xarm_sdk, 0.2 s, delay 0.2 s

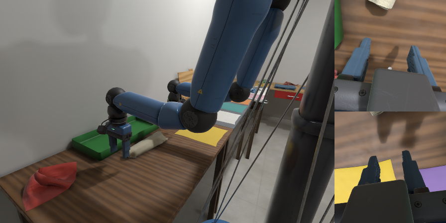R 462 -173 62, 0 0 -100, 100 0 0, 37. L 479 203 70, 0 0 -100, -100 0 0, 60. Base. Camera -2 626 456, 50 -80 -32, -84 -54 4
right.set_servo_cartesian([461.8, -173.3, 61.7, 179.8, -0.2, 90.1])
right.set_gripper_position(337)
left.set_servo_cartesian([478.7, 203.4, 70.4, 179.9, -0.2, -90.1])
left.set_gripper_position(540)
base.move(0.0, 0.0, 0.0)

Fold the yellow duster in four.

right.set_servo_cartesian([402.7, -196.6, 59.5, 180.2, -0.2, 90.1])
right.set_gripper_position(110)
left.set_servo_cartesian([443.5, 204.4, 83.2, 179.9, 0.3, -90.1])
left.set_gripper_position(503)
base.move(0.0, 0.1, 0.0)
